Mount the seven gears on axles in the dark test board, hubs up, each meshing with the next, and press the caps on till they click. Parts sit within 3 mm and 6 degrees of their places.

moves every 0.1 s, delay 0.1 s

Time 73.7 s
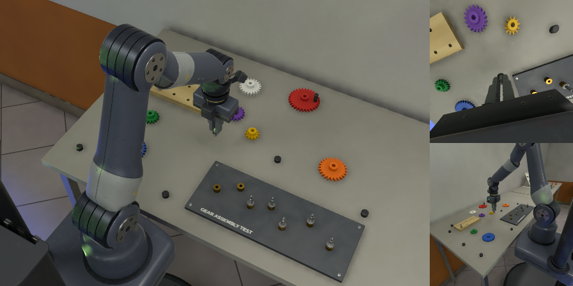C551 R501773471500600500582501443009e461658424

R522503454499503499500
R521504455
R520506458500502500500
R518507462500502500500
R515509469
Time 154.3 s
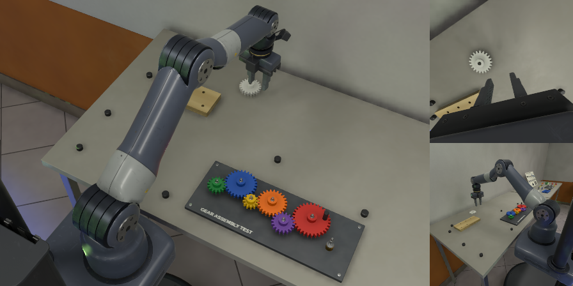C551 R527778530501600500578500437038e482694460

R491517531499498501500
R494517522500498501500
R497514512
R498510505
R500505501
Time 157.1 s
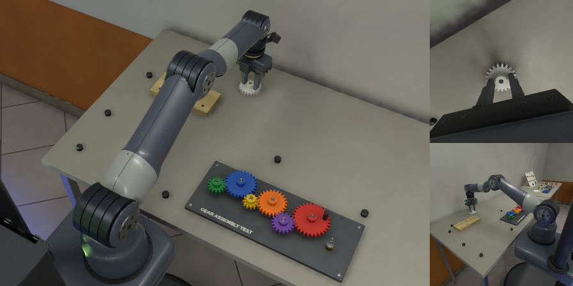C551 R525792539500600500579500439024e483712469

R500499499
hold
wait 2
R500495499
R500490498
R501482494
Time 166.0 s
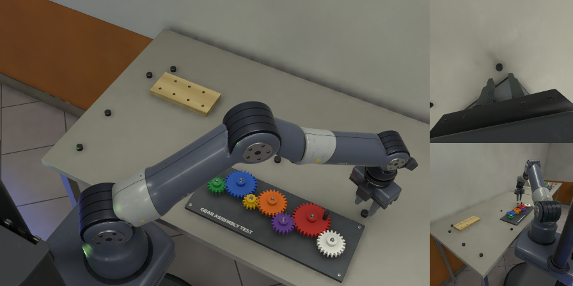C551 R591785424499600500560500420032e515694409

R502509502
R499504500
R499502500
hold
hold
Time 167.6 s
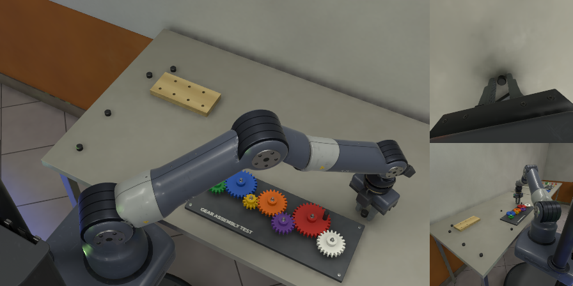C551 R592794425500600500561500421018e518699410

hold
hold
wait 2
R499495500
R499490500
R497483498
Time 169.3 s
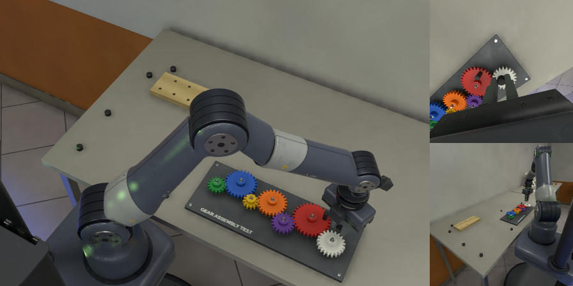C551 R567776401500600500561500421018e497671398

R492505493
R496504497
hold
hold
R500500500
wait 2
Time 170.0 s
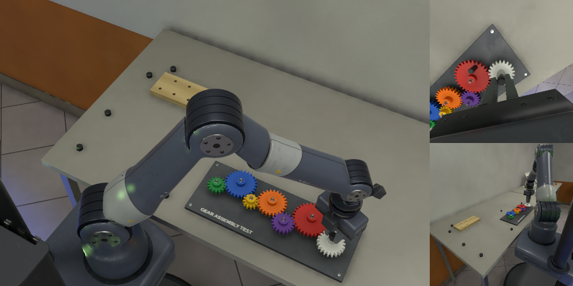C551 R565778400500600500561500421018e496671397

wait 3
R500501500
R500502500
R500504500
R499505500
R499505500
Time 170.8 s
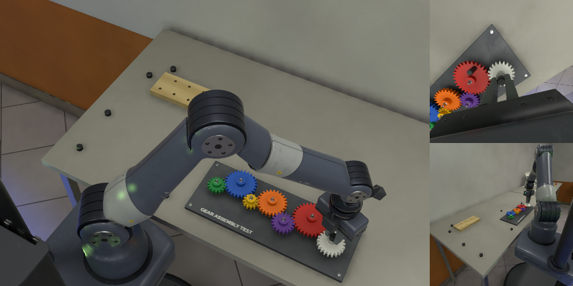C551 R566780400500600500561500421018e497671397

R499505500
hold
hold
R500502500
R500504500
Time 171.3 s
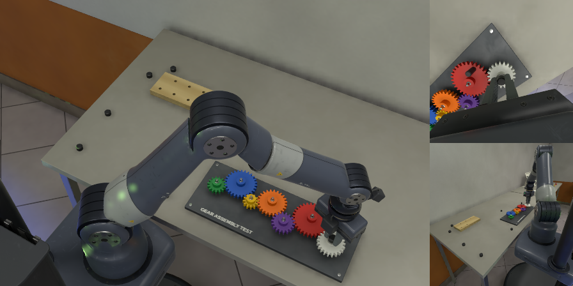C551 R566781400500600500561500421018e498672397

R500506500
R500507500
R499508500
R499507500
R499503500
R499500500
R499498500
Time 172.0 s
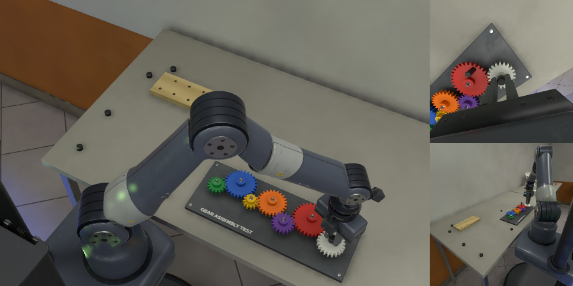C551 R566781400500600500561500421018e498672397

R499496500
hold
R500497500
hold
hold
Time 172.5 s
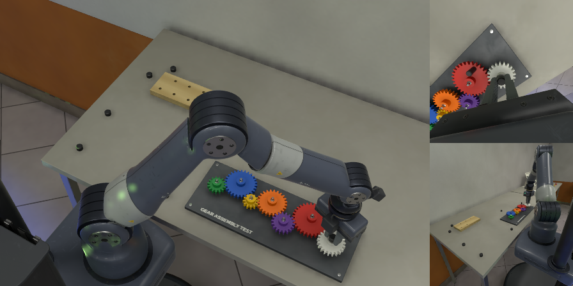C551 R566780400500600500561500421018e497672397

hold
R499502500
R499504500500500500510
R499502500500500500509
R500500500
hold
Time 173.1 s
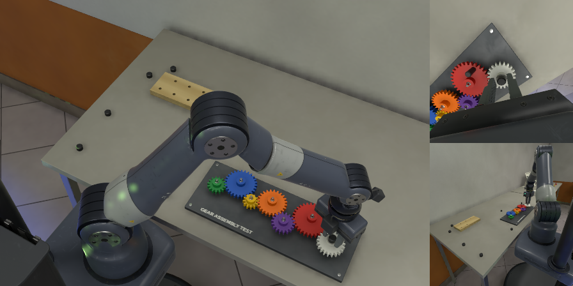C551 R566781400500600500561500421027e498672397

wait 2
R499497500
R499494500
R499489500
R498486502500500500505
R495485512
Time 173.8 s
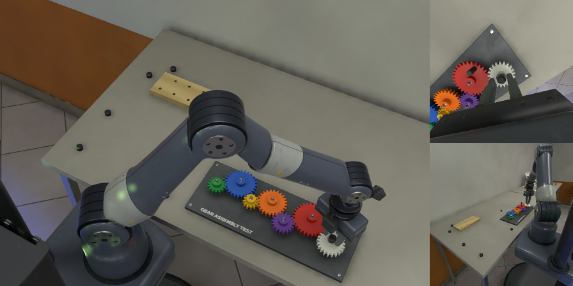C551 R566778400500600500561500421027e496671397

R490484524
R485488536
R482493543
R481497547
R481500547
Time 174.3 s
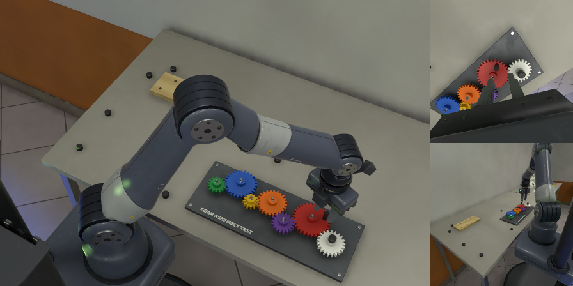C551 R558772420500600500561500421032e489666406

R481502546
R481503547
R481505547
R481508546
R481510546
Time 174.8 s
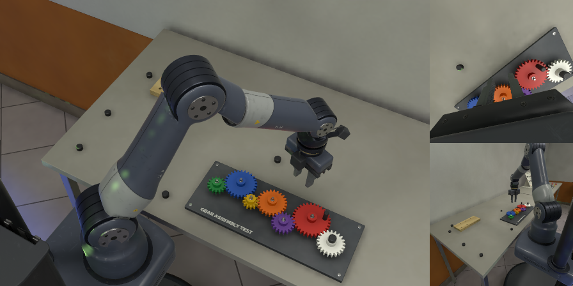C551 R550774443500600499561499421032e486667417

R482512545
R484515540501500500500
R486517534
R489518526
R492518518
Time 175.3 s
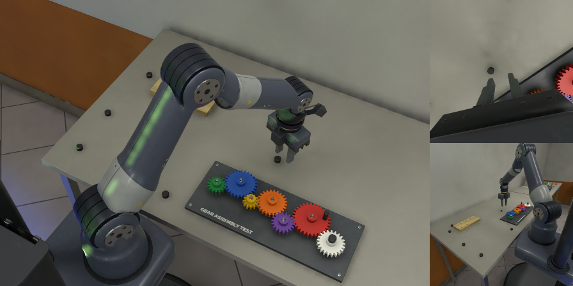C551 R541782465500600500561500421032e487672428

R496514509
R498509503
R500505500
R500502500
hold
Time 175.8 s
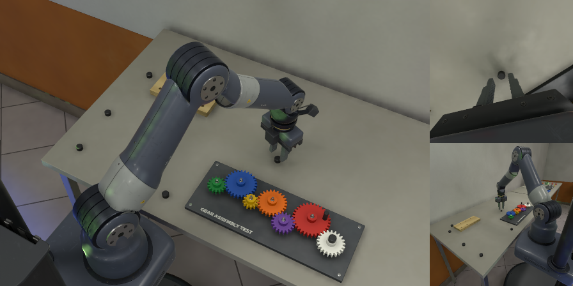C551 R540788469500600500561500421032e489674431

hold
hold
hold
R500499498
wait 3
R499503499
R499507499
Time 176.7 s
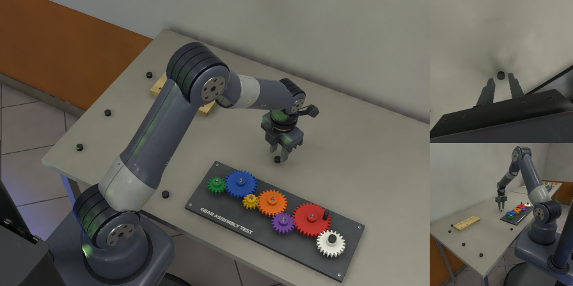C551 R540789469500600500561500421032e489674431

R500509499
R500510499500500500494
R500508499
R499505499
hold
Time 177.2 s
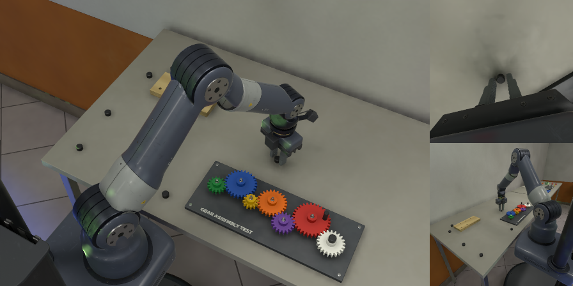C551 R540794468500600500561500421026e491676432

hold
R500500500500500500474
hold
hold
hold
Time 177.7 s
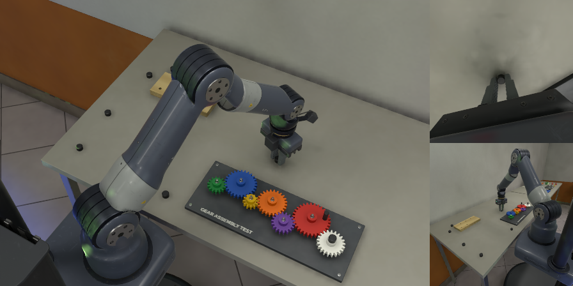C551 R540794468500600500561500421018e491677432

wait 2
R500496499
R500491499
R500483496
R502478492
R506475481
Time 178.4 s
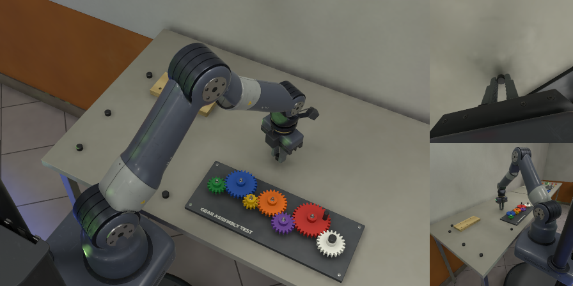C551 R541786466500600500561500421018e488673430

R509474470
R511477462
R512482459
R513486457
R514489456
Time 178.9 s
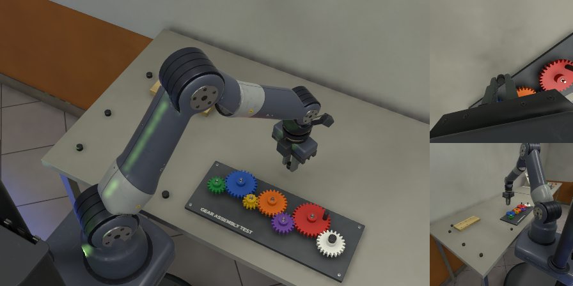C551 R547776445500600500561500421018e486667417

R515492455
R514495455
R513498458
R511500462
R509503469
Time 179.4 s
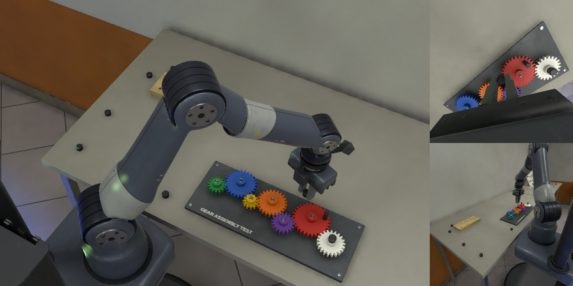C551 R554774424500600501561501421018e488666407

R507505476
R505506485
R503506492
R501504497
R500502499
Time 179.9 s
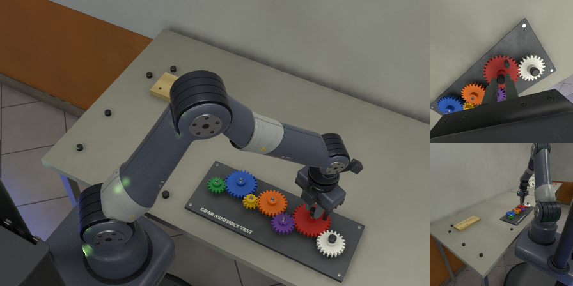C551 R556777416500600500561500421018e490667404

hold
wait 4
R499499501
hold
hold
hold
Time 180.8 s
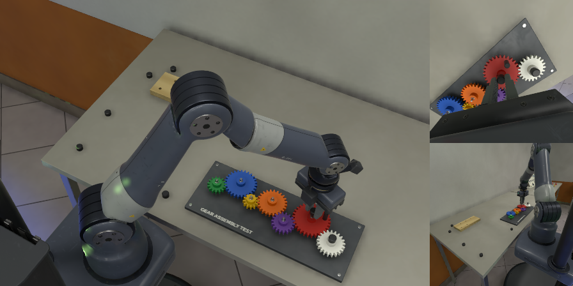C551 R556778417500600500561500421018e490667404

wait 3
R499500499
R498500499
R499501499
R499502500
R500504500
R499505500
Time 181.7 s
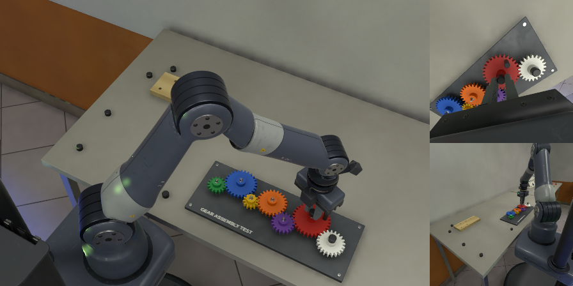C551 R556779416500600500561500421018e491667404

R500505499
R499505500
R499503500
hold
hold
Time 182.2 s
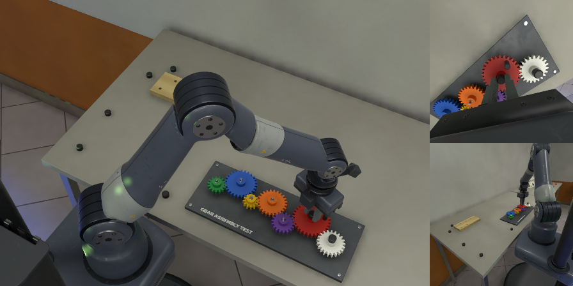C551 R556781416500600500561500421018e491668404

R500503500
R500505500
R500506500
R499507500
R499508500
hold
R499503500
R499500500
R499498500
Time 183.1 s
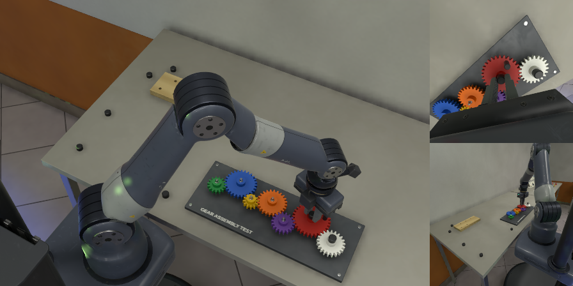C551 R556781416500600500561500421018e492668404

R499496500
hold
R500497500
hold
hold
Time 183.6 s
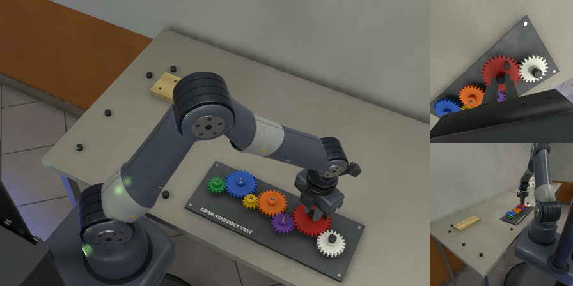C551 R556780416500600500561500421018e491668404

hold
R499502500
R499504500500500500510
R499503500500500500509
hold
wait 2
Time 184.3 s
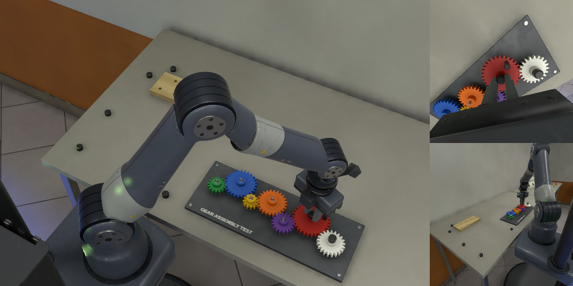C551 R555781416500600500561500421018e492668404

hold
hold
hold
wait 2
R500497500
R500493500
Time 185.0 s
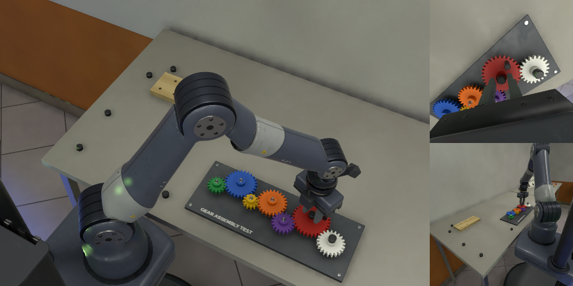C551 R556780417500600500561500421027e492668404

R500489500
R497487500500500500505
R485484503500499500500
R471482507500498500500
R458486510500497500500
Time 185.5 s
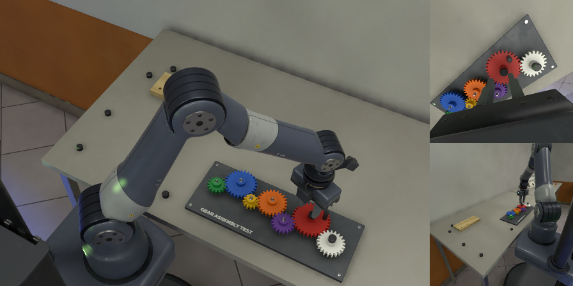C551 R550773418500600500562500422032e484663404

R449491512500496500500
R445495513500495500500
R444498514500495500500
R445500514500496500500
R445502513500496501500
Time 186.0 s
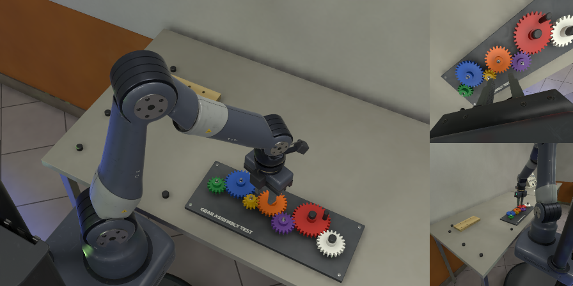C551 R521771426501600500568499427032e463654404

R445503513501495501500
R445505514501495501500
R445507514500496501500
R446509514500496501500
R446511513501495501500
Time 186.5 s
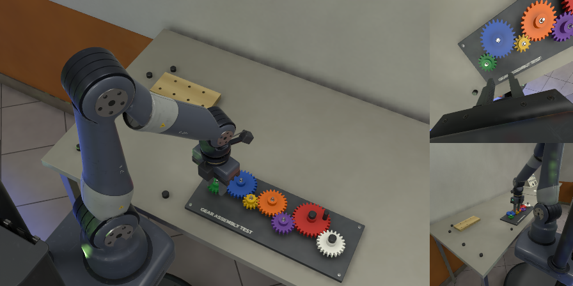C551 R491774434500600499574499433032e447651401

R447513513501495501500
R452516513500496501500
R458518511500497501500
R468520508501498501500
R478519506501498501500
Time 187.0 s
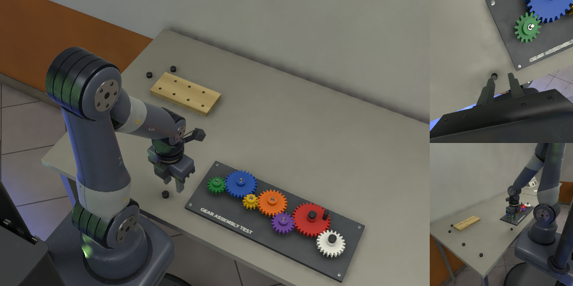C551 R466784440501600500579499438032e445651404

R488516504
R495511502
R499506501
R500503500
R500501500
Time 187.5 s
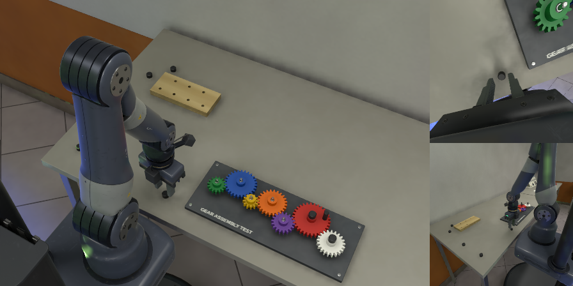C551 R464789441500600500579500439032e448652411

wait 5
R501500499
hold
hold
hold
R500503499
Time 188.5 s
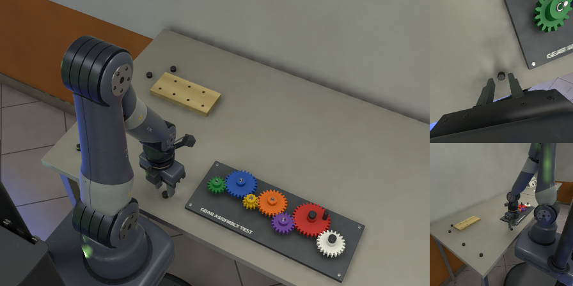C551 R464789441500600500579500439032e448652411

R500507499
R501510499
R501510499500500500494
R500508499
R500505500
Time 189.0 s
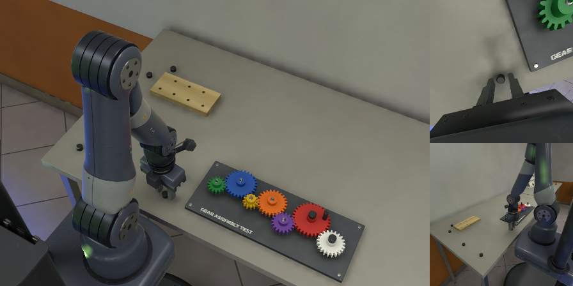C551 R464793440500600500579500439026e451654417

hold
hold
R500500500500500500474
hold
hold
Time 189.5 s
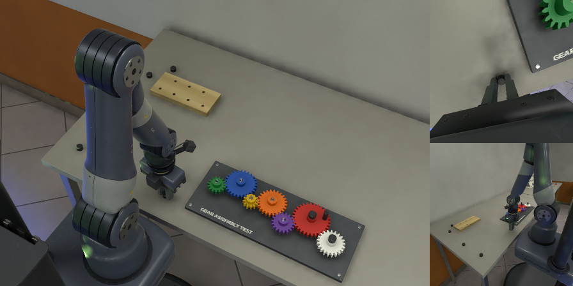C551 R464794440500600500579500439018e452654418

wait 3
R500496499
R501491499
R505483498
R512477496
R525474491500501500500
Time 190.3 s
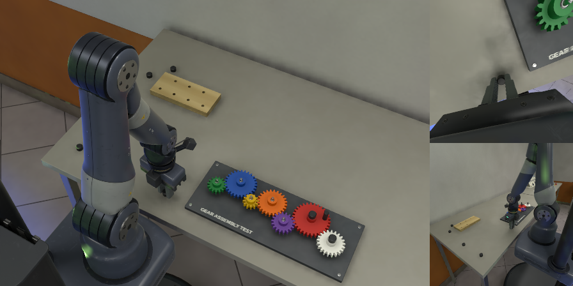C551 R465789440500600500579500439018e448652409

R538474487500502499500
R547477484499503499500
R551482483499503499500
R553486482499503499500
R554490482499503499500
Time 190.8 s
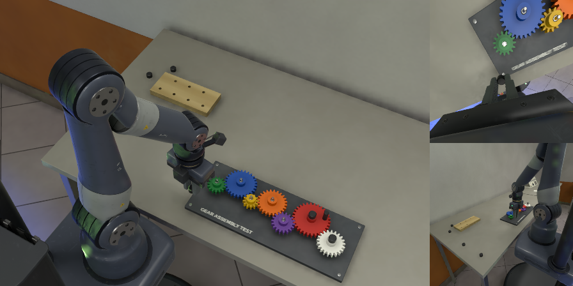C551 R487776432500600501577501436018e447651401

R554493482499502500500
R554495482499502500500
R555496482499503499500
R554499482499503499500
R550502483499502499500
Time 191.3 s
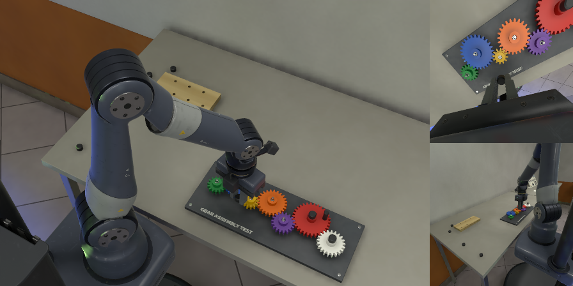C551 R516773422499600500573501432018e463654403

R546504485500502499500
R538506488500502499500
R529508490
R518508494499501500500
R509508497
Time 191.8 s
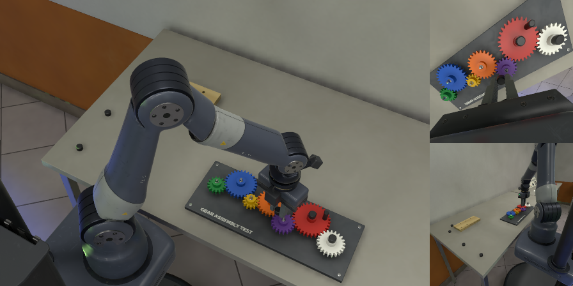C551 R537776415500600500571500430018e477659403

R504505499
R501502500
R500501500
hold
hold
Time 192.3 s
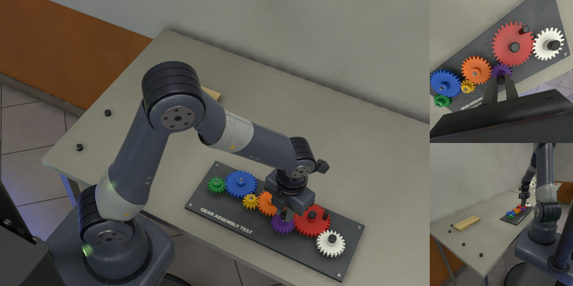C551 R538778414500600500571500429018e479660403

hold
hold
hold
R498499500
hold
hold
R500500500
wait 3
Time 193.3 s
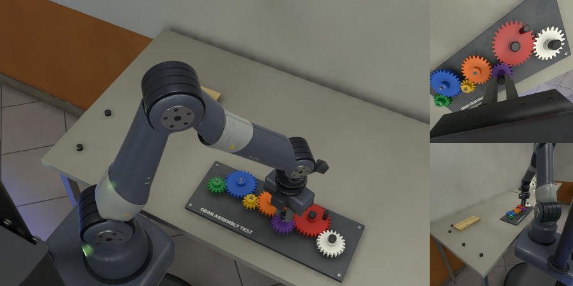C551 R538778415500600500571500429018e479660403

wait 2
R500501500
R500503499
R500504499
R499505500
R499506500
R500505500
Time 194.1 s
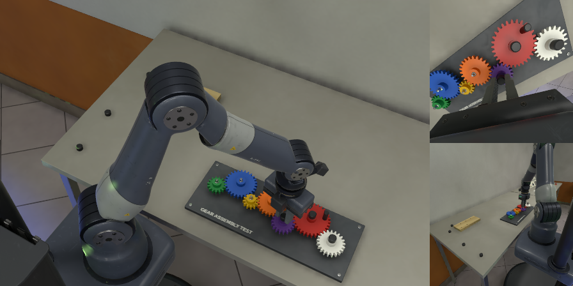C551 R538780414500600500571500429018e480661403

R500503500
R500501500
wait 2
R500503500
R500505500
R500507500
R500508500
R500508500
